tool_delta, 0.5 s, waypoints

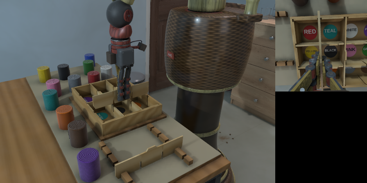R -56 390 744, 0 100 0, -53 0 85, 3. Base. Camera 1257, 0 45 89, 100 0 0

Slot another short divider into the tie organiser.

R500500518501500500497 B500500500
